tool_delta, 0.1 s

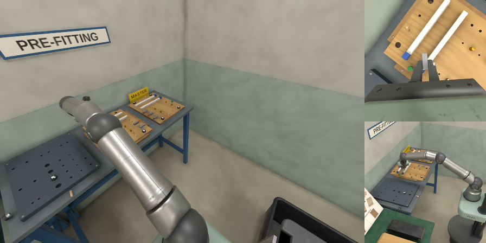R -527 545 645, -2 90 44, 100 0 5, 13. Base. Camera 609, 0 63 77, 100 0 0

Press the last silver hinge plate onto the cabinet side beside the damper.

R528549513484503525487 B500500500
